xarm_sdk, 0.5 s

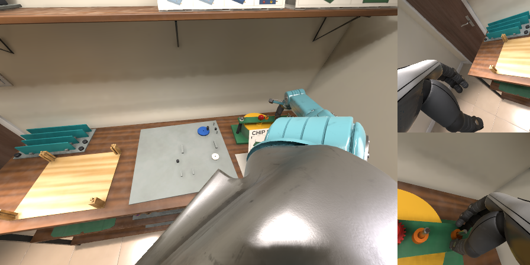R 125 -855 163, -1 0 -100, 15 -99 0, 24, tips 15 27 125, 24 66 126, 6 66 126. L 412 401 463, 0 0 -100, -97 -26 0, 60, tips 15 -9 125, 23 -84 126, 7 -85 126. Base. Head -49 48. Camera 74 -59 703, 45 -51 -74, -75 -66 0
right.set_servo_cartesian([125.0, -855.0, 163.3, -179.7, 0.3, 8.5])
right.set_gripper_position(212)
right.move_thumb(15.1, 27.1, 124.8)
right.move_index(24.0, 66.5, 125.7)
right.move_middle(6.2, 65.8, 125.7)
left.set_servo_cartesian([411.8, 401.1, 463.3, 180.0, 0.0, -75.1])
left.set_gripper_position(532)
left.move_thumb(15.1, -9.1, 124.5)
left.move_index(23.4, -83.8, 125.5)
left.move_middle(6.5, -84.6, 125.6)
base.move(0.0, 0.0, 0.0)
head.move(-48.6, 47.6)

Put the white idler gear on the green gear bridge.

right.set_servo_cartesian([154.1, -809.2, 227.6, -179.8, -0.2, 15.1])
right.set_gripper_position(494)
right.move_thumb(15.0, 11.1, 124.9)
right.move_index(24.0, 82.4, 125.8)
right.move_middle(6.4, 82.6, 125.7)
left.set_servo_cartesian([411.7, 401.1, 463.4, 180.0, 0.0, -75.1])
left.set_gripper_position(533)
left.move_thumb(15.2, -9.1, 124.5)
left.move_index(23.4, -83.5, 125.5)
left.move_middle(6.6, -84.8, 125.6)
